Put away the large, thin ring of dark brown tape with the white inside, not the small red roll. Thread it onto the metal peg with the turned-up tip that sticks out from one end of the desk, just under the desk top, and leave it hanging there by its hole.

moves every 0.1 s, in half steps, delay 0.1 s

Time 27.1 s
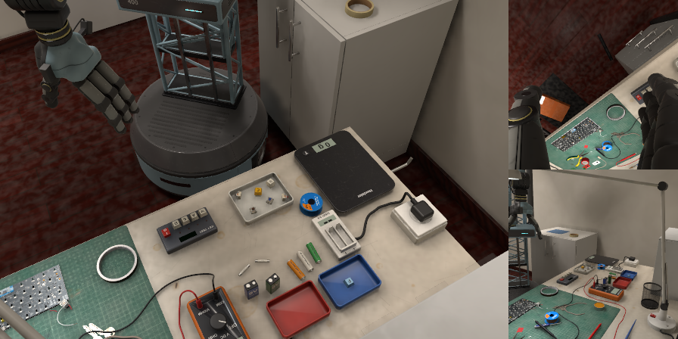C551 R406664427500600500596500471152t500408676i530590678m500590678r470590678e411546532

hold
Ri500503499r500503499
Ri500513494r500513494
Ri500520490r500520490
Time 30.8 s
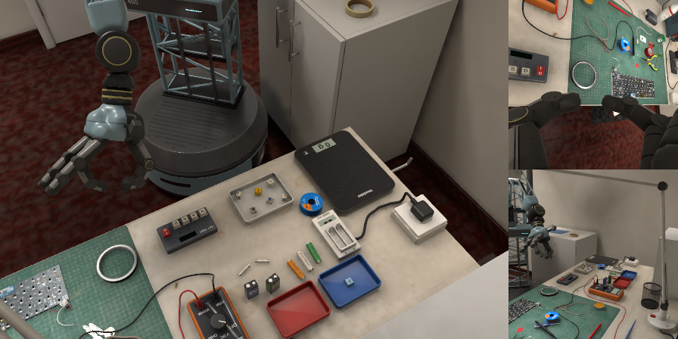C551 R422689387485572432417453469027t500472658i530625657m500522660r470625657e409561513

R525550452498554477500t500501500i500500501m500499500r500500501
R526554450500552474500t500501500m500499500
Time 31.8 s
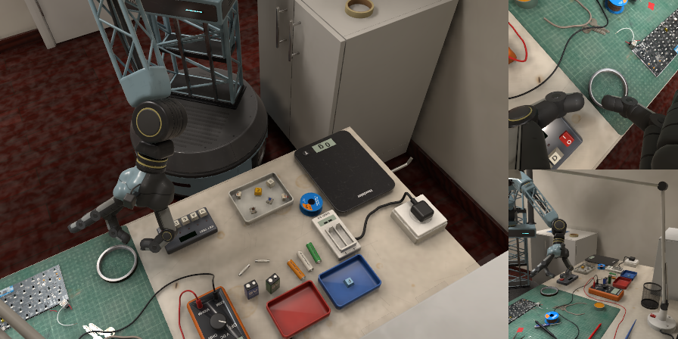C551 R430710369471580447405485529023t500475658i530623658m500522660r470623658e414585492

hold
hold
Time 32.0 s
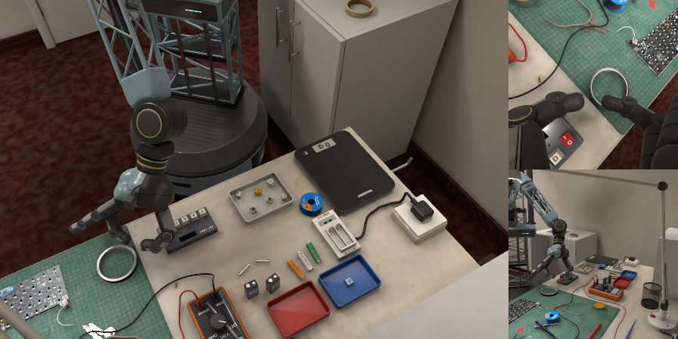C551 R430709369471580447405485529023t500475658i530623659m500522660r470623659e414585492

hold
R497506493
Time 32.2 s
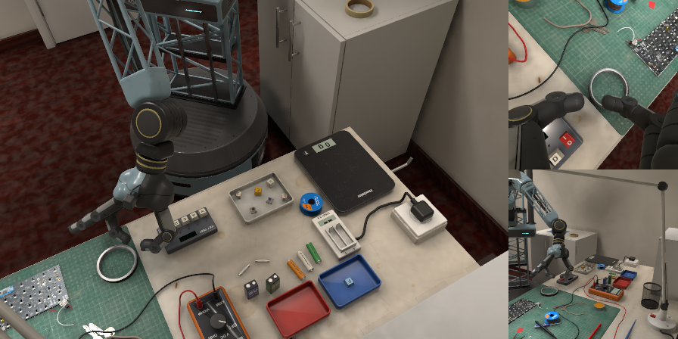C551 R430709369471580447405485529023t500475658i530623659m500522660r470623659e414585492

R492514486
R488528474
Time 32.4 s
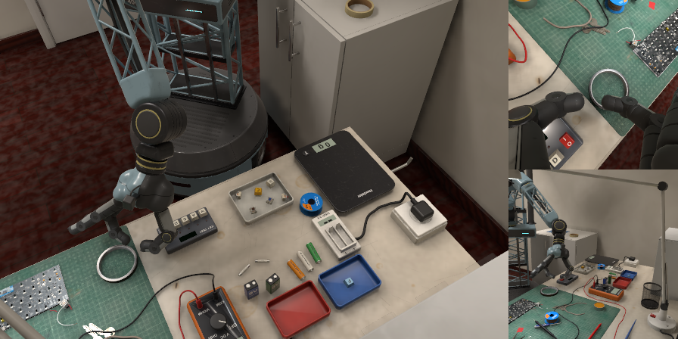C551 R429711368471580447405485529023t500475658i530623659m500522660r470623659e414586491

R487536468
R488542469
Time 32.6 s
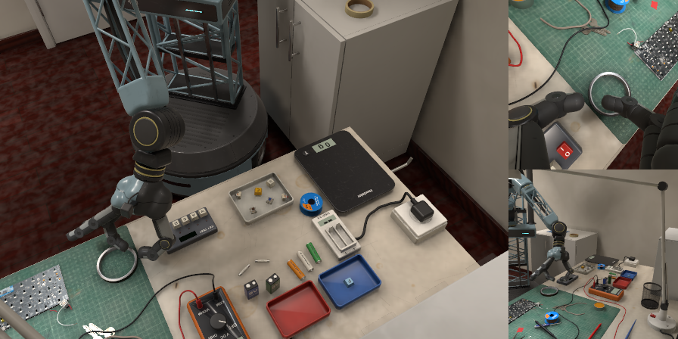C551 R428714365471580447405485529023t500475658i530623659m500522660r470623659e413591488

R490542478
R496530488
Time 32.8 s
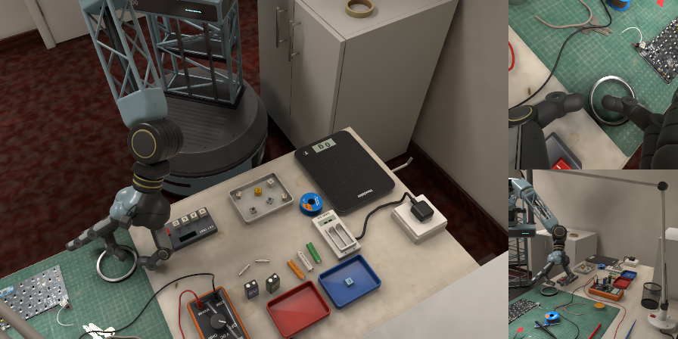C551 R427719362471580447405485529023t500475658i530623659m500522660r470623659e413595486

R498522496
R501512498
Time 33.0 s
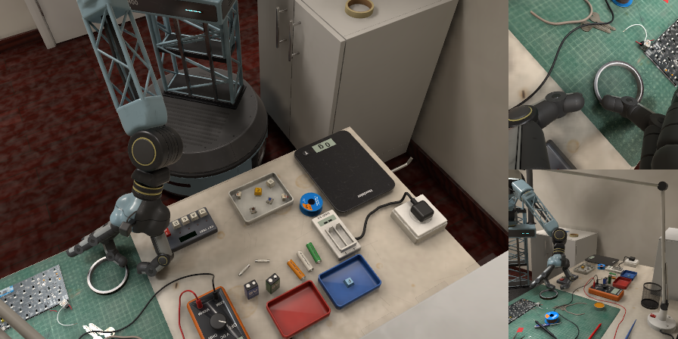C551 R427721361471580447405485529023t500475658i530623659m500522660r470623659e413597485

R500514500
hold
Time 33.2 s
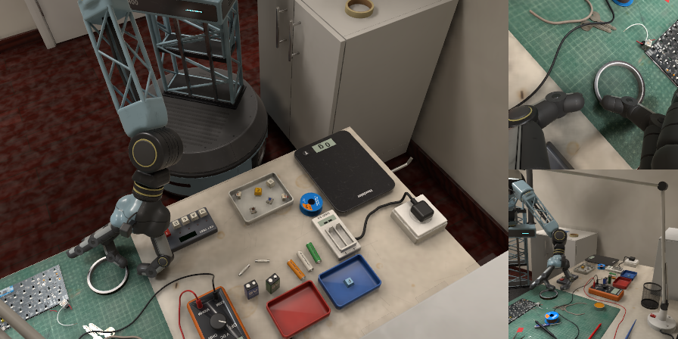C551 R426722361471580447405485529023t500475658i530623659m500522659r470623659e414597485

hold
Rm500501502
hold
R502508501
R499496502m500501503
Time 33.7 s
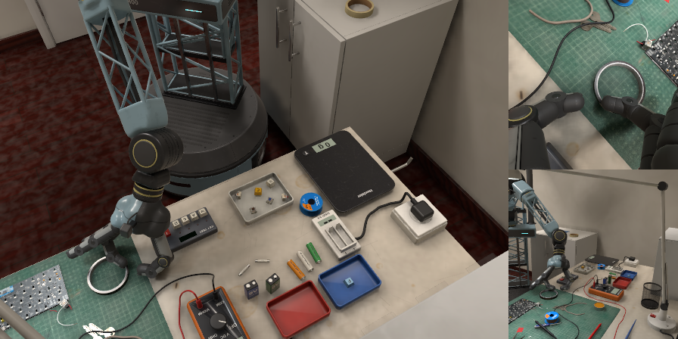C551 R426722361471580447405485529023t500475658i530623659m500522659r470623659e414597485

R498480499
R494462494m500501502
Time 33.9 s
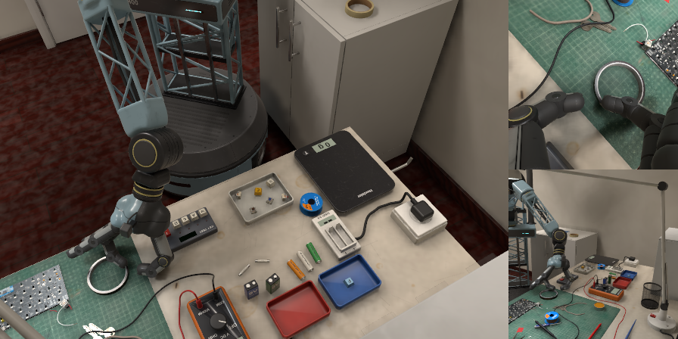C551 R426720361471580447405485529024t500475658i530623659m500523661r470623659e413596485

R492454486m500500499
R486472477
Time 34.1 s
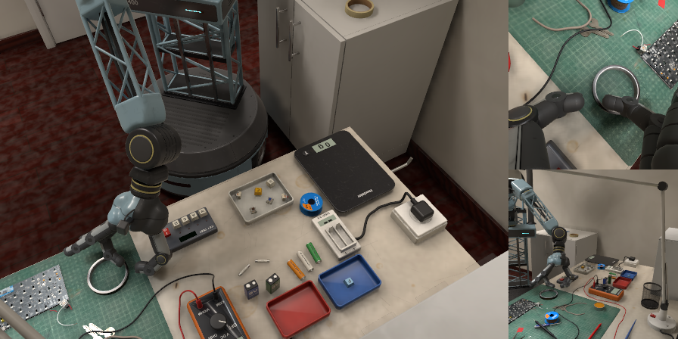C551 R426716360471580447405485529024t500475658i530623659m500523661r470623659e412595486

R484500469
R486526473
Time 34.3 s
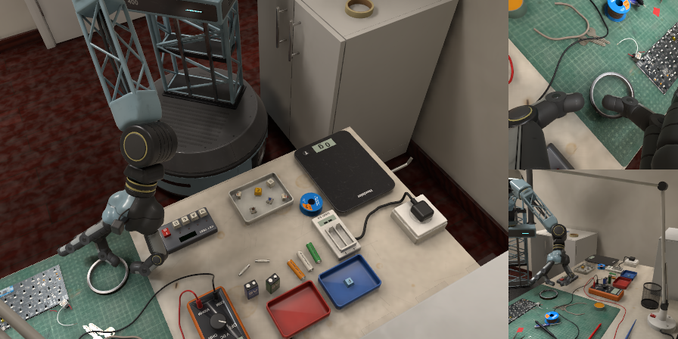C551 R424715357471580447405485529024t500475658i530623659m500522660r470623659e411597485

R492536483
R496532495
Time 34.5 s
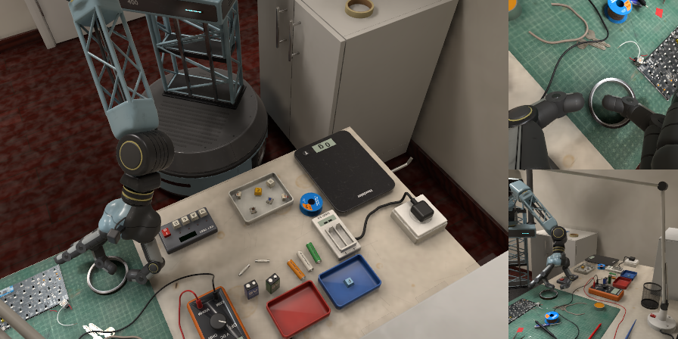C551 R423719355471580447405485529024t500475658i530623659m500522660r470623659e410601483

R498520499
R500514500
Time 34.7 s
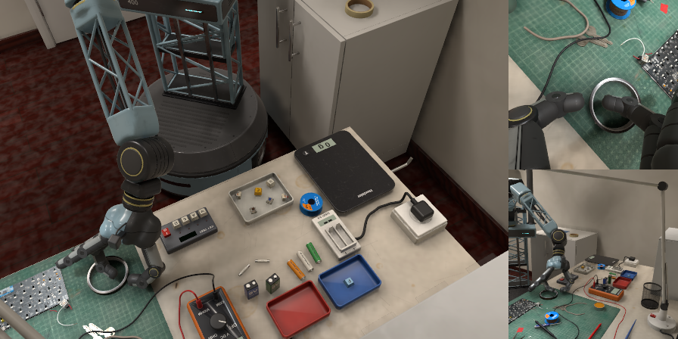C551 R423721355471580447405485529024t500475658i530623659m500522660r470623659e411602483

R500512500
R500510500
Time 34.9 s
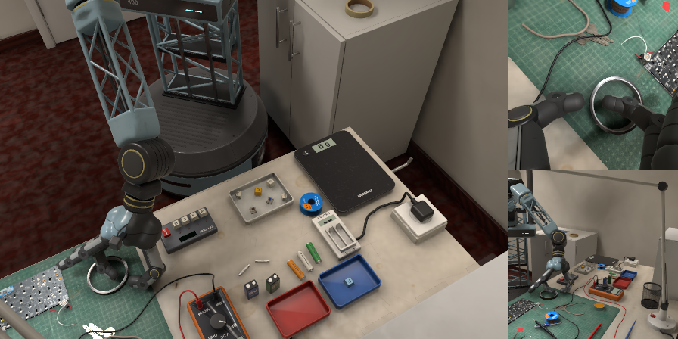C551 R423723355471580447405485529024t500476658i530623659m500522660r470623659e411603482

hold
hold
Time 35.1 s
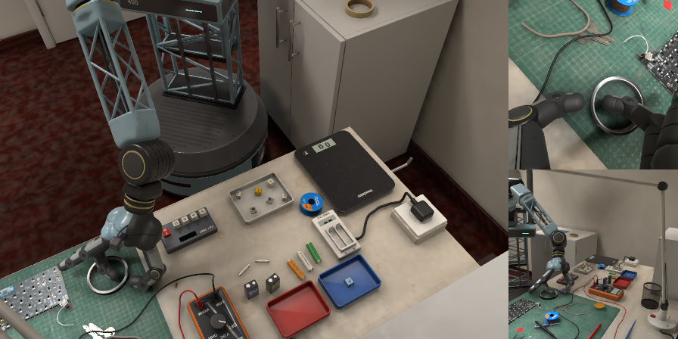C551 R423723355471580447405485529023t500476657i530623659m500522660r470623659e411603482

Rt500503500i500502498m500496500r500502498
Rt500504501m500495500
Rt500504500m500495500
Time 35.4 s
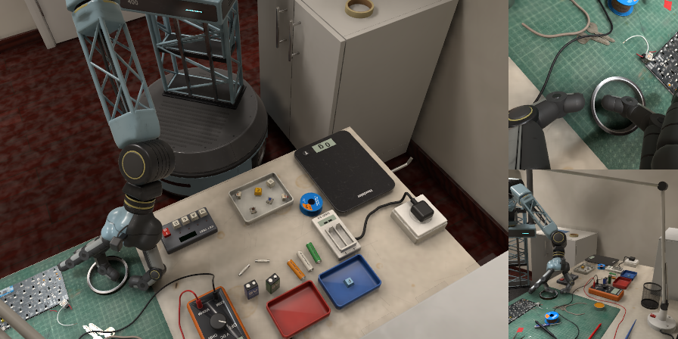C551 R423723355471580447405485529019t500478657i530622659m500520660r470622659e411603482

Rt500504500m500495500
Rm500495500
